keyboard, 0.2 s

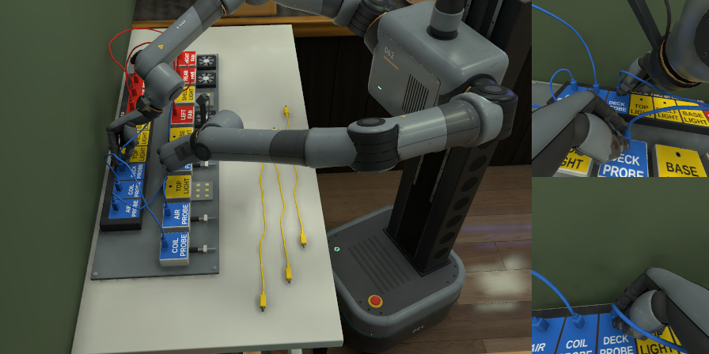R -350 971 943, -7 82 -57, -94 14 32, 0, tips 14 41 123, 25 59 127, 6 46 121, -14 43 56. L -230 974 963, -21 79 58, 87 -12 47, 0, tips 17 -40 123, 25 -61 126, 6 -42 119, -14 -43 56. Base. Camera 1040, 0 74 67, 100 0 0

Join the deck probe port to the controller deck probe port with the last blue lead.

R> d1 f4 L> d3 f7 w1 q6 l1 thumb -1 0 1
